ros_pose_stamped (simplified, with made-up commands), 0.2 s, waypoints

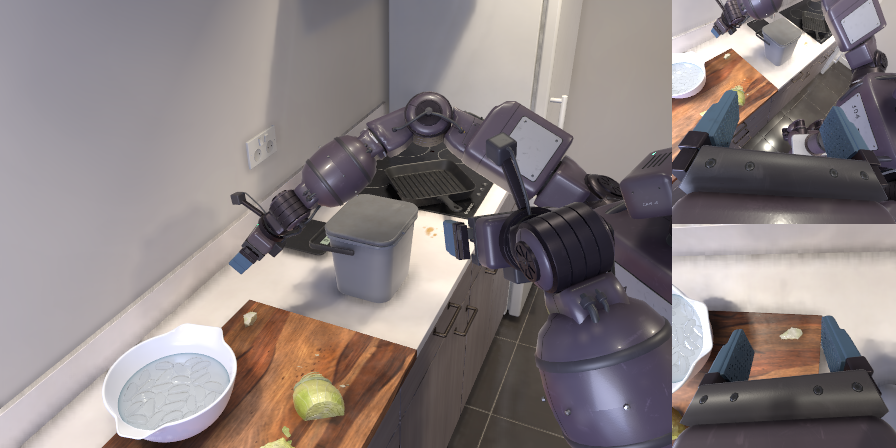R 708 -551 226, 57 -37 -74, -55 -84 -1, 78. L 476 74 589, -14 -89 -43, -99 14 1, 94. Camera 833 623 981, -24 -83 -51, -95 31 -5
right_pose: {position: {x: 0.7082, y: -0.5506, z: 0.2261}, orientation: {x: 0.893, y: -0.268, z: 0.348, w: 0.101}}
right_gripper: {position: 0.0780}
left_pose: {position: {x: 0.4763, y: 0.0745, z: 0.5892}, orientation: {x: 0.556, y: -0.637, z: 0.346, w: 0.408}}
left_gripper: {position: 0.0940}

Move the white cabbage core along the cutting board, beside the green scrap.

right_pose: {position: {x: 0.7101, y: -0.5501, z: 0.1987}, orientation: {x: 0.895, y: -0.268, z: 0.342, w: 0.101}}
left_pose: {position: {x: 0.4808, y: 0.0744, z: 0.5639}, orientation: {x: 0.558, y: -0.635, z: 0.341, w: 0.411}}
